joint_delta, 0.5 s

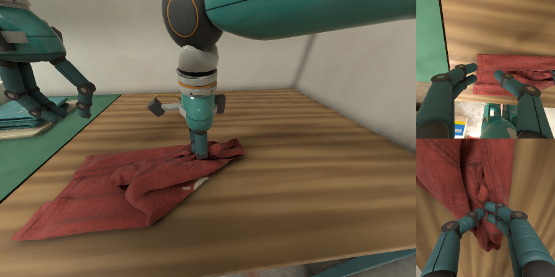R joints 86 15 -80 83 72 -78 64, 420 99 36, 11 5 -99, 91 39 12, 0, tips 0 -10 146, 12 7 147, -12 6 147. L joints 72 91 -70 122 -87 77 -19, 363 341 131, -1 0 -100, 39 -92 0, 30, tips 0 24 145, 12 -23 147, -12 -23 146. Torso joints 483. Base. Head 14 37. Camera 192 21 252, 77 20 -61, 25 -97 0

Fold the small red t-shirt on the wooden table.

R501497501492501501495500t500532482i500473487m500474487 L500500500500500500500501t500501500i500500500m500500500 B500500500 E500500
